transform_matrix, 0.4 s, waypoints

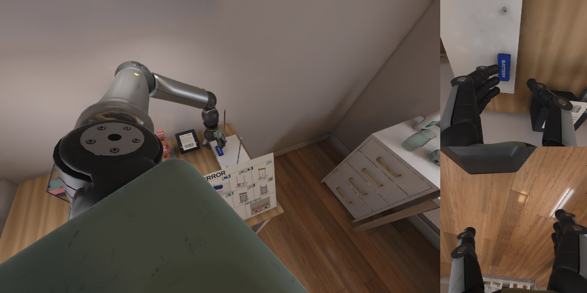R 92 -351 486, 0 -12 -99, 100 4 -1, 126, tips 0 -79 143, 23 77 145, 0 78 144, -23 78 145. L 459 509 854, 7 0 -100, -93 35 -7, 48, tips 0 33 145, 23 -32 147, 0 -33 147, -23 -32 147. Base. Head 49 53. Camera 103 57 1602, 40 45 -80, 75 -66 0
right matrix: -0.036 0.999 -0.002 0.092 0.992 0.035 -0.118 -0.351 -0.118 -0.007 -0.993 0.486; gripper: 0.126; thumb: 0.000 -0.079 0.143; index: 0.023 0.077 0.145; middle: 0.000 0.078 0.144; ring: -0.023 0.078 0.145
left matrix: -0.350 -0.934 0.070 0.459 -0.937 0.351 -0.003 0.509 -0.022 -0.067 -0.998 0.854; gripper: 0.048; thumb: 0.000 0.033 0.145; index: 0.023 -0.032 0.147; middle: 0.000 -0.033 0.147; ring: -0.023 -0.032 0.147
base: 0.000 0.000 0.000
head: 0.849 0.921

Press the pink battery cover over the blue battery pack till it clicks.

right matrix: -0.036 0.999 -0.002 0.092 0.992 0.035 -0.119 -0.351 -0.118 -0.006 -0.993 0.487; thumb: 0.000 -0.080 0.143
left matrix: -0.583 -0.811 0.047 0.368 -0.812 0.583 -0.023 0.552 -0.008 -0.051 -0.999 0.954; gripper: 0.050; thumb: 0.000 0.035 0.145; index: 0.023 -0.033 0.147
head: 0.847 0.921
